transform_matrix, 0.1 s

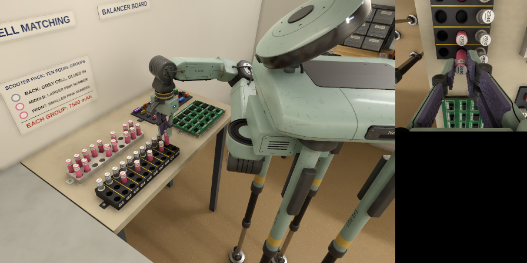R 500 -140 104, 0 0 -100, 85 -53 0, 16. Base. Camera 390 609 668, -1 -80 -60, -100 -2 4
matrix: 0.534 0.845 -0.004 0.500 0.845 -0.534 0.003 -0.140 0.001 -0.005 -1.000 0.104; gripper: 0.016
base: 0.000 0.000 0.000

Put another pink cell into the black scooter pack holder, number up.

matrix: 0.535 0.845 -0.005 0.500 0.845 -0.535 0.003 -0.139 0.000 -0.006 -1.000 0.088; gripper: 0.011
